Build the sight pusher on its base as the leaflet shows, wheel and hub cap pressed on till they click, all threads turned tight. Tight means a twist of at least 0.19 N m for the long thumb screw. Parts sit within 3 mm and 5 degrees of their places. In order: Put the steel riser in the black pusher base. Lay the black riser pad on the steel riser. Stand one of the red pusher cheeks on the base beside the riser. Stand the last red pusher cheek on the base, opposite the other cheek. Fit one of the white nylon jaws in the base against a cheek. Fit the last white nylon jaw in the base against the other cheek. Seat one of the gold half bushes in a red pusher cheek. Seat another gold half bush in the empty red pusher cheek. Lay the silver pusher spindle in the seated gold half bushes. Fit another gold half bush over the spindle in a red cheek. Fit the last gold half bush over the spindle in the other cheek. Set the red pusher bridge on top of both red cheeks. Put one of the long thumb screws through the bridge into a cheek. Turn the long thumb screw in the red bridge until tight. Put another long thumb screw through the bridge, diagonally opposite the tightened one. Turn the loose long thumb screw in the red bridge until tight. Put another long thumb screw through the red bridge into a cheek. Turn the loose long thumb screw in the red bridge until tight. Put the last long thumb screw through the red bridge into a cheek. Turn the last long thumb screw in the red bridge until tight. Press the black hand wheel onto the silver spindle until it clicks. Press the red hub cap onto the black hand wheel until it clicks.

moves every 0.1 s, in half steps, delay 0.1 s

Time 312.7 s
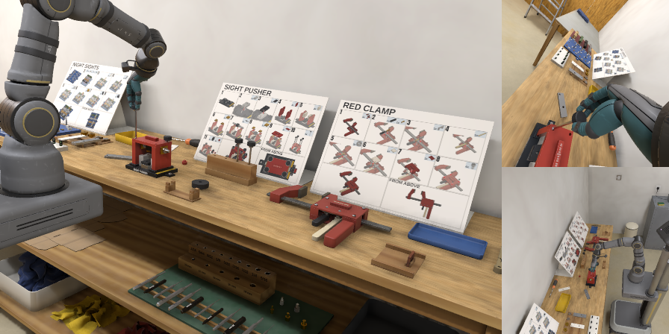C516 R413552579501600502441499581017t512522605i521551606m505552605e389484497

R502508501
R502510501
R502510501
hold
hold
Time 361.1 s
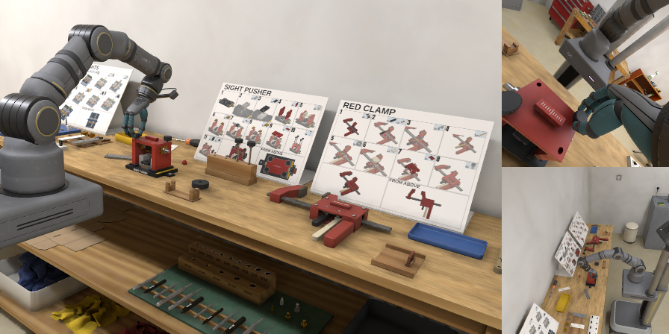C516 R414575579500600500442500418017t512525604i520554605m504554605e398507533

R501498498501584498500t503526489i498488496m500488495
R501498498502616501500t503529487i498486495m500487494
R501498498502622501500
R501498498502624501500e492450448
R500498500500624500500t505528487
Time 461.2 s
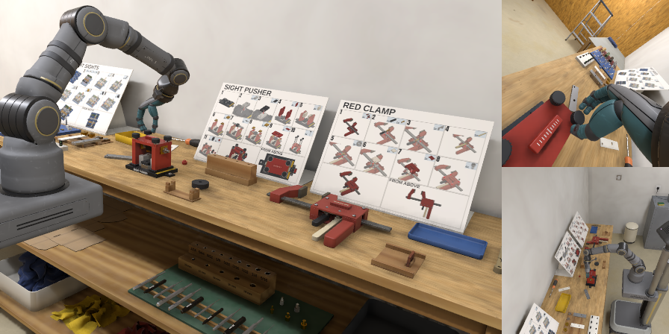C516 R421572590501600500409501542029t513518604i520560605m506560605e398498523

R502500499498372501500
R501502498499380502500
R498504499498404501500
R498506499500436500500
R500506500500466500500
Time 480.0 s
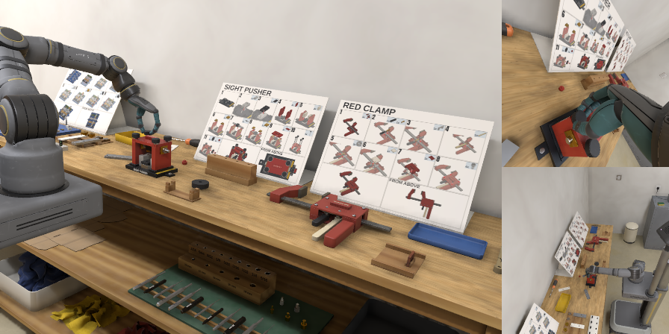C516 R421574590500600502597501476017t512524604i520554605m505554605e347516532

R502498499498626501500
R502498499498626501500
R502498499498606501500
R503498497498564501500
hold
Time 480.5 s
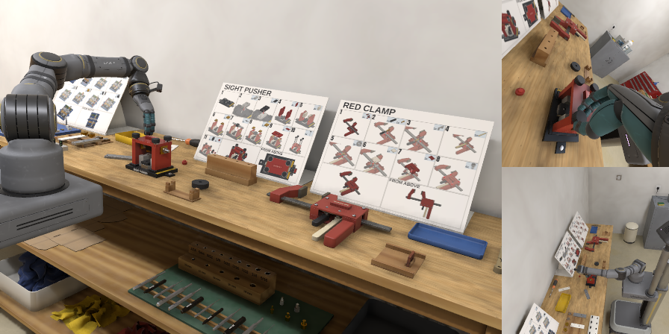C516 R421574590502600501538500407017t512525604i520554605m505554605e366529546

Rt504517495i499492497
hold
hold
hold
R502492499t503514496i499494498m500494498
R502488499500490500500t501505498i500498499m500498499
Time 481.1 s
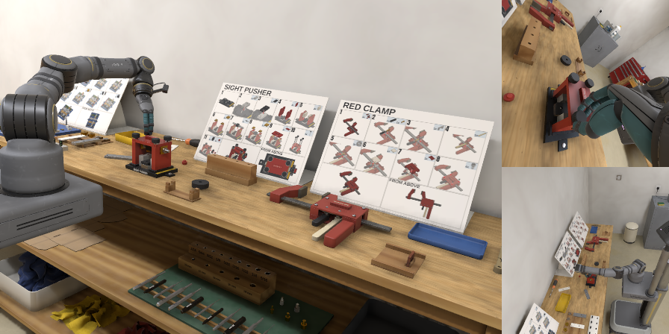C516 R421574590501600500527500404017t512524604i520554605m505554605e370530547

R502488499500452500500t500499500i500501500m500501500e450488485
R502490499502410501500t500499500i500501500e408474467
R501494498500380500500t500498500i500502500m500501500
R501498498500370500500t500498500i500503500m500502500
R501498498498366499500t500496500i500504500m500504500
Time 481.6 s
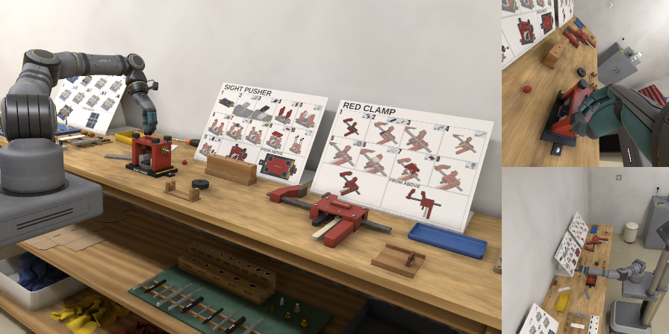C516 R421573590500600501565501424020t512522604i520555605m505555605e358526543

R501500498500366500500m500504500
R501500498501366498500i500502500
R501500498501368498500i500502500
R501502498501368498500
R501504498500370500500
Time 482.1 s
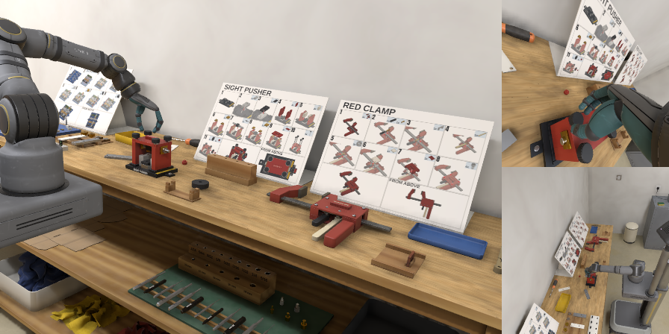C516 R421572590499600500599501516028t512519604i520559605m505560605e347507524

R500504500500384500500
R502498501502400501500
R501496502502414501500e621462450
R502492501502416501500
R502494501502414501500
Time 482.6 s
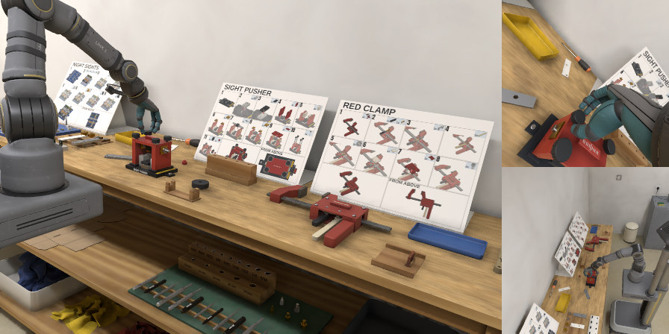C516 R421573589499600499553502585029t512519604i520560605m505560605e375487508

R502494501502412501500
R501496502501400502500
R499496504501384502500
R501496504501372504500e547536568
R501498502501368504500
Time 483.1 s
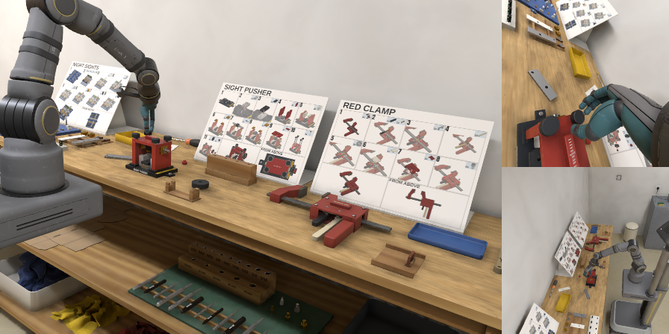C516 R421573589501600498483502599029t512519604i520560605m505560605e388488509

R502500501501368504500
R500500500501366504500
R501500498499368504500
R501500498499368502500
R501500498499370502500e527588571
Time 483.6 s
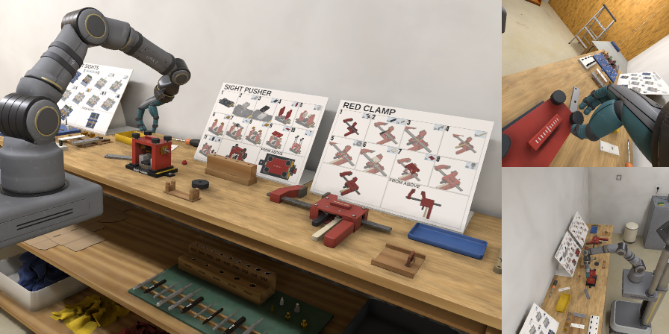C516 R421572590501600500407501537029t512519604i520560605m505560605e399500526

R502500499500372500500
R500506500498392499500
R500510500498422499500
R500510500498458501500
R500504500500482500500
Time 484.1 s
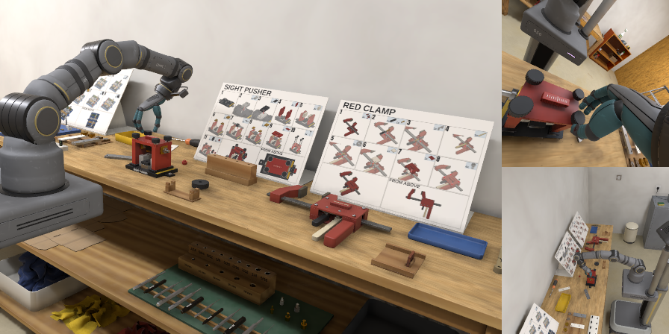C516 R421573590501600500413501451029t512519604i520560605m505560605e403518538

hold
hold
R501500498
hold
hold
Rt500501501m500498500
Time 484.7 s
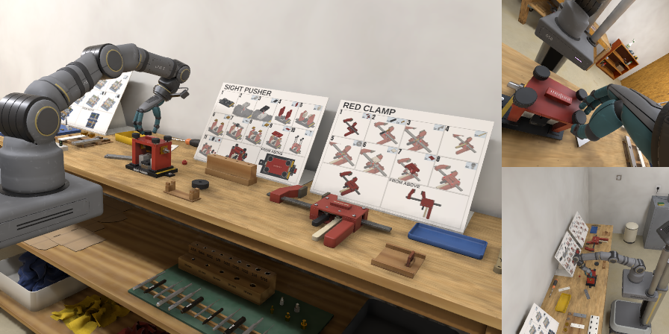C516 R421574590501600500417501445029t512519604i520560605m505560605e403519539

Rt500505501i500496501m500495500
R502498499500502500500t500505500m500495500
Rt500507500i500496501m500495500
R502500499500506500500t500506500i500494500m500494500
R500500500500514500500t500501499i500493499m500499499
R500500500500548500500t501503499i500496499m500498499
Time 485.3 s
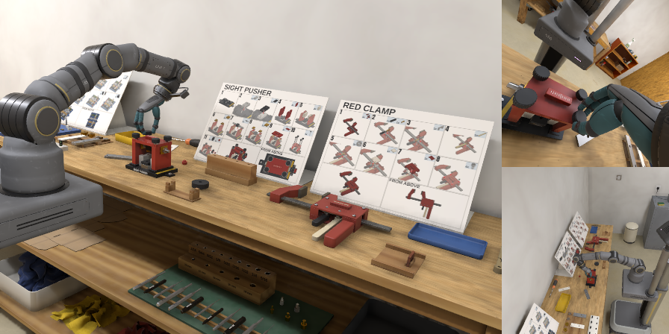C516 R421574590501600500416501446019t512524605i520556606m505555606e403519539

R502500501500586500500t501511497i499496499m500495498
R502498499500614500500t502518495i498493498m500492497
R502498499502624501500e480418442
R501498498502624501500i498492497m500492497
R500498500502624501500t503518494i498490497m500491496
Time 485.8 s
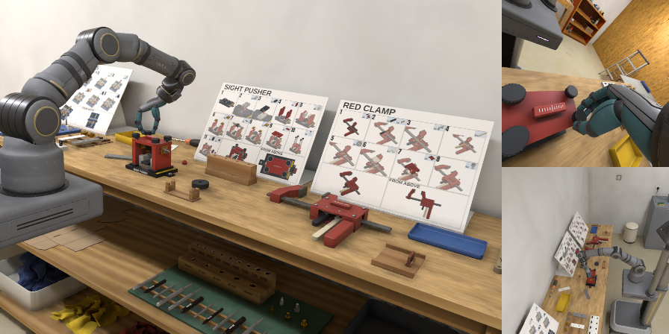C516 R421574590501600499400501505017t512525605i520554606m505554605e402507531

R500498500500624500500t503520493m499490496
R502498501500624500500t503521493i499490497
R502498501500624500500
R502498501500624500500
R500498500500620500500
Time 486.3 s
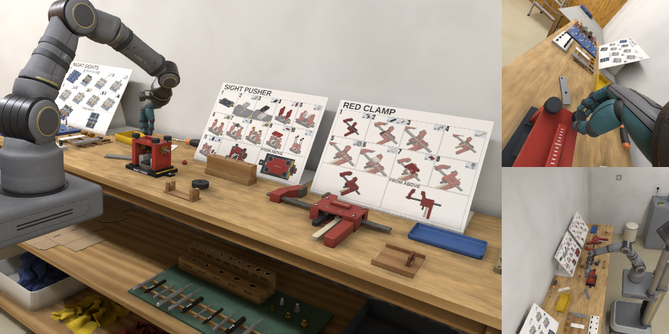C516 R421574590500600499447501585016t512525605i521554606m504553605e393492516

R501498498500616500500
R501500498501606498500e451484469
R502500501501596498500
R501500502501588498500i497489496
R501502502498590499500
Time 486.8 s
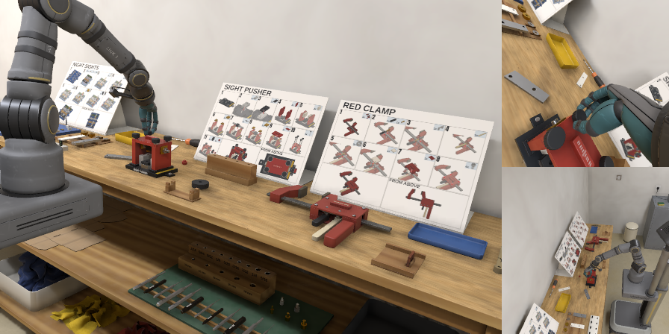C516 R421574589499600499531501595016t512526605i521554606m504554605e382486506

R502500501499594498500e361546555
R504498501499602498500
R503496503499610496500
R503496503499618498500
R503496503497624497500
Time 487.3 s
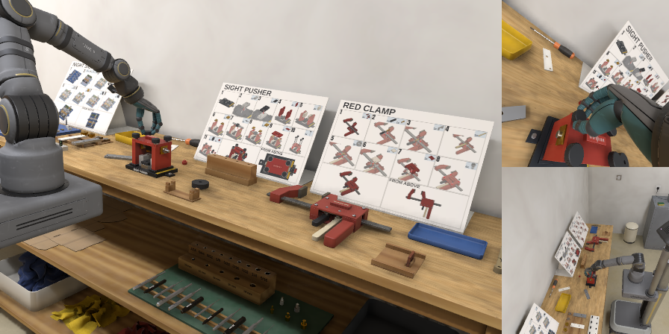C516 R421574590498600501587502549016t512525605i520554605m504553605e355497518

R504498501497626497500
R504498501497626497500
R504498501499624498500
R504498499498624499500
R504498499498624499500
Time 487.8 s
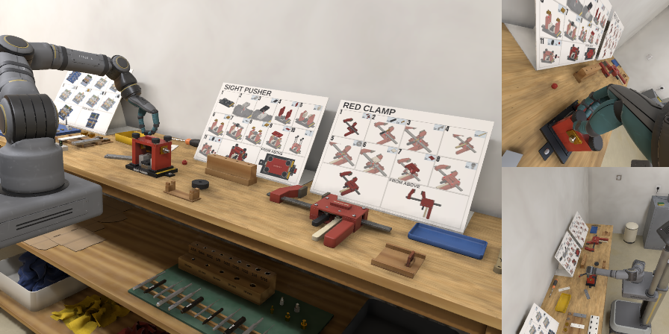C516 R421574590500600502585501448016t511525605i520554605m504554605e352523539

R504498499496626501500
R502498499496606501500
R503498497496564501500
R503498497498526501500
hold
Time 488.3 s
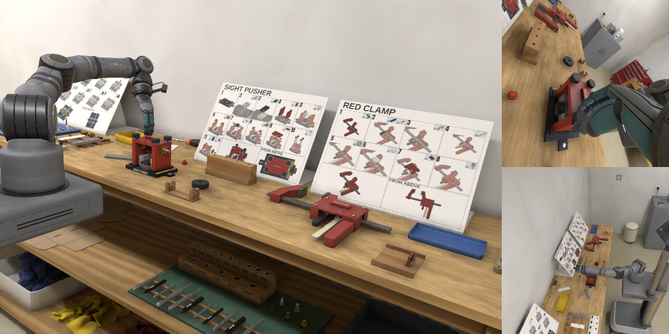C516 R421574590501600501528501404016t511525605i520554605m504554605e370529547

hold
R503492497500498500500t504517494i498491497m501493497
R503488497500488500500t502507498i499497499m500497499e486502498
R502488499498450499500t500499500i500501500m500501500
R502490499498408499500t500499500i500501500
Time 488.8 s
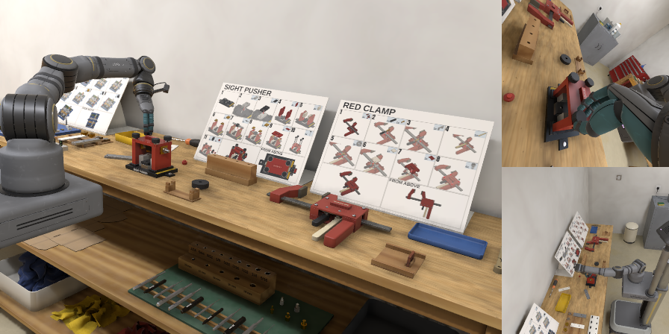C516 R421574590500600501527501404017t511525605i520554605m504554606e370529547

R501494498498378499500t500499500i500502500m500501500
R499498498498368499500t500498500i500503500m500502500
R501498498499366498500t500494500i500505500m500505500e407440420
R501498498499366498500t501494500
R501500498501368498500t501497500m501503500
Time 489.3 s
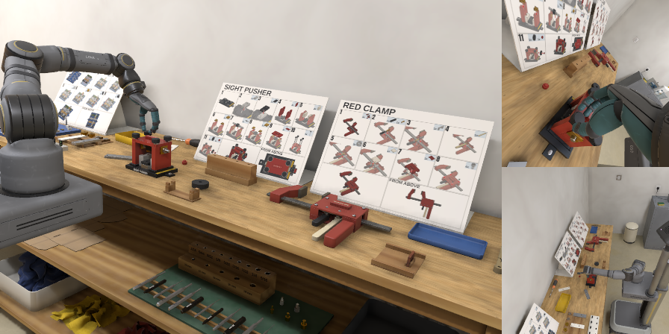C516 R421573590499600501593501464026t511520605i520558605m504559606e347517533

R501500498499368498500
R501502498501368498500
R501502498498370499500t501501500
R501502498500384500500
R502500501500400500500
